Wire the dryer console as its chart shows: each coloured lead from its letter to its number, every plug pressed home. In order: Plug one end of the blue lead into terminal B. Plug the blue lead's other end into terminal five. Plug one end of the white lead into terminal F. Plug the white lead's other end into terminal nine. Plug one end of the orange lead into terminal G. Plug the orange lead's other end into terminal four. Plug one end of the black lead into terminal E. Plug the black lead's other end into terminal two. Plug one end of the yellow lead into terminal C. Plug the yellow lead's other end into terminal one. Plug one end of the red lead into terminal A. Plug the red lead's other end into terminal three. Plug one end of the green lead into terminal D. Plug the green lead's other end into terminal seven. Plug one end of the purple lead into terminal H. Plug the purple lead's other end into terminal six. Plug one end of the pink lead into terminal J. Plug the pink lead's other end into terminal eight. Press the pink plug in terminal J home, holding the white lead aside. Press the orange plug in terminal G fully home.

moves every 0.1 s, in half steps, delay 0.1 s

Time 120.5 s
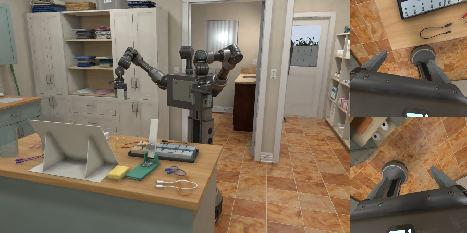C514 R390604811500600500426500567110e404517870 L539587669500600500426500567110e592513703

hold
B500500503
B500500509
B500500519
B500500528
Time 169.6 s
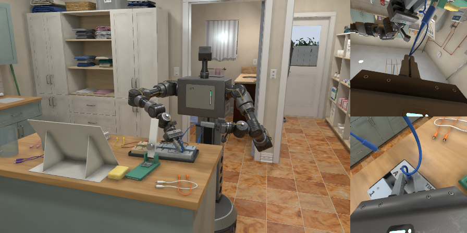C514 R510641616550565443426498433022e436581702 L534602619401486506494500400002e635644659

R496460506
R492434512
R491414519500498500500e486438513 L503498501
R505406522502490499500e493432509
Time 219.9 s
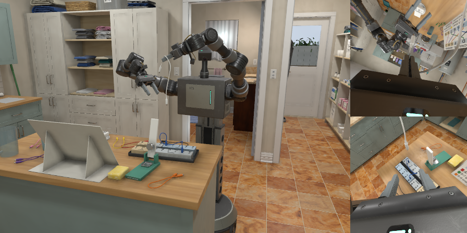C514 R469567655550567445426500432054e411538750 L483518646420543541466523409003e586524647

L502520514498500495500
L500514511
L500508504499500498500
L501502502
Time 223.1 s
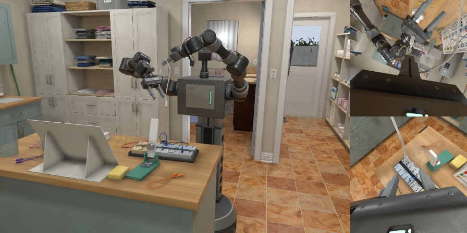C514 R479572644545575451426500432054e421533735 L483523650422547541466523409003e587525646

R540526456
R523516473
R511510486
hold
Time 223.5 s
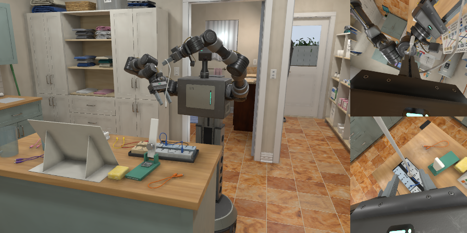C514 R488578635542578454427500432054e430532723 L483523649422547541466523409003e587525646

hold
hold
hold
R500500500
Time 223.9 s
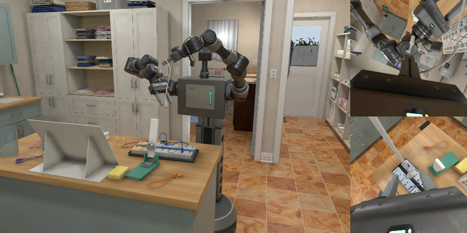C514 R488578634542578454426500432054e430532723 L483523650422547541466523409003e587525646

hold
hold
R502500499501500502460
R503500501501500502460
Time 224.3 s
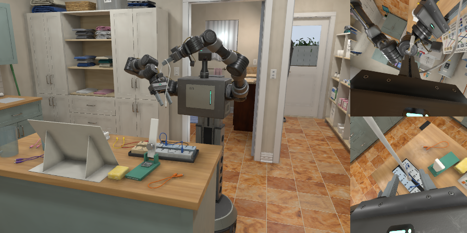C514 R488578634542578454426500432054e430532723 L483523649422547541466523409003e587525646

R501498502500500500460
R500498500500500500460
R500500500500500500473
hold
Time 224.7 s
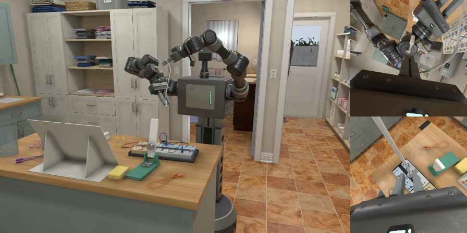C514 R488578634542578454426499432013e431532723 L483523649422547541466523409003e587525646

hold
hold
R496504502 L502506499
R492514501 L504516498
R481534497 L507540495
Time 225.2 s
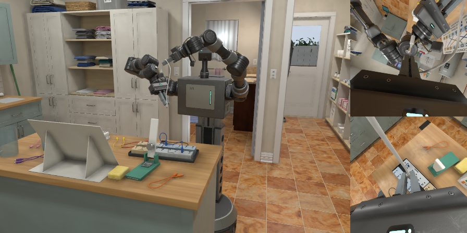C514 R488579634542578454426499432010e431532723 L483524649422547541466523409003e587525646

R470556496 L511566491
R458576494 L515594485
R454590494 L518610481
R447598495e470552502 L521620482
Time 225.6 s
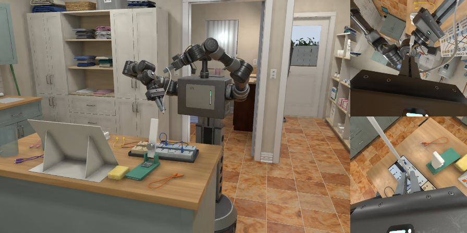C514 R482589634542578454427499432010e426539723 L485536648422547540466523409003e592536638

R448598496501500502500 L521618484
R455596496 L522620486
R464594492 L522618486
R478590485502502499500 L521620484
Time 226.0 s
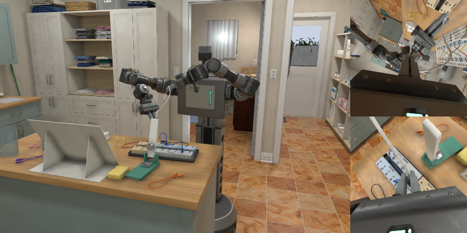C514 R472610632541579455427499432010e420550723 L489562644422547541466523409003e601555630

R496584480 L521618482
R509576481e512540473 L518602486
R514564483 L515580489
R512548488498500501500 L511550495
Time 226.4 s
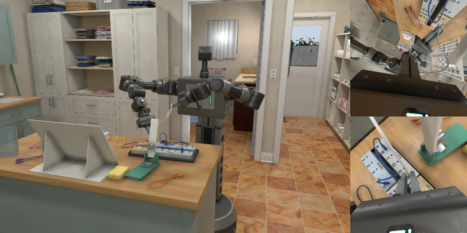C514 R470628629542579455426501432010e420561719 L494586641422547541466523409003e607571627

R505534496 L505526498
R502520499 L500510500
R500510500
hold
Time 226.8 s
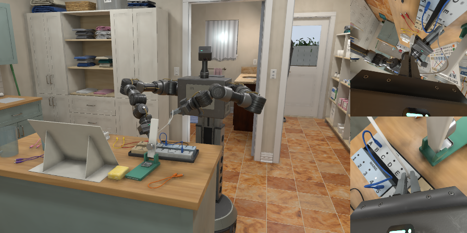C514 R471636627541579455426500432010e422566716 L495593640422547541466523409003e609576627

R501500502
hold
hold
hold
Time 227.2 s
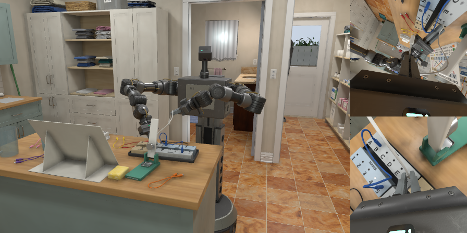C514 R472637627541579455426500432010e421567716 L495593640422547541466523409003e609576627

hold
hold
R499500503
R497502503
R499504503
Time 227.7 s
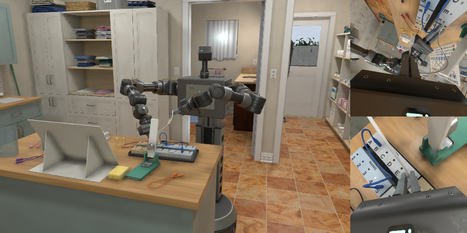C514 R471637627541579455426500432010e421567716 L495593640422547541466523409003e609576627

R501506502
R501512502
R500520500
R500526500
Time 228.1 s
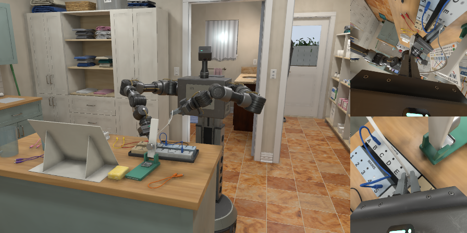C514 R471638628541579454426500432010e421567716 L495593640422547541466523409003e609576627

R500530500
R500528500
L500502496
R500510500
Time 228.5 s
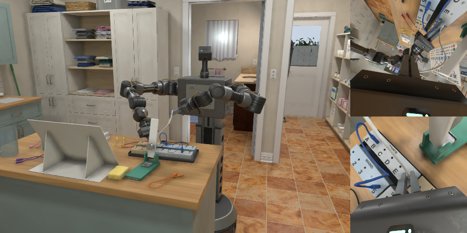C514 R471641628542578453426499432010e421570717 L495593640422547541466523409003e609576627

R500504500
R500502500
hold
hold
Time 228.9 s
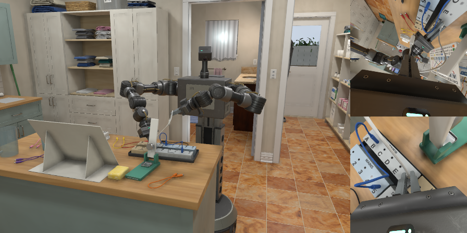C514 R471641628542579454426500432010e421569716 L495593640422547541466523409003e609576627

hold
hold
R500502500501500502512
hold
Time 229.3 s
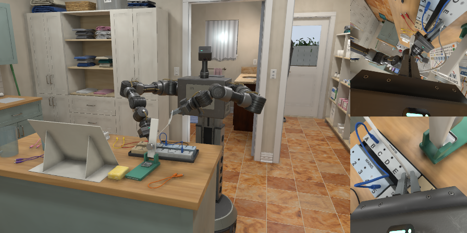C514 R471641628541579454426500432010e421569716 L495593640422547541466523409003e609576627

hold
hold
R501498502
R501494502
